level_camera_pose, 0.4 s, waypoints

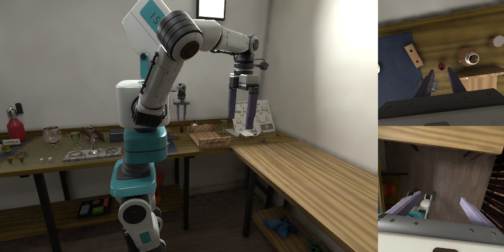R 190 195 701, 0 100 0, 23 0 -97, 128. L -60 436 1624, -1 100 0, 97 1 26, 43. Base. Camera 569, 0 30 95, 100 -1 0
R547549425500600500523500403128 L485609656499600500597501526043 B500500500

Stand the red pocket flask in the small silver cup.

L486617657500600500597500526043
